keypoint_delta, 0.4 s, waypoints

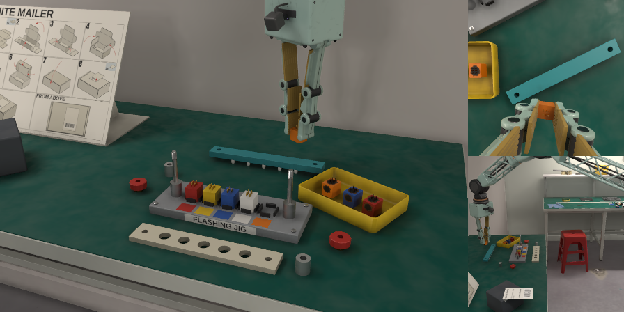R 121 335 866, 2 100 1, -57 0 82, 24. Camera 416, 0 42 91, 100 1 0

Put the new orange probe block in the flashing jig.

R469452402477500494515500500
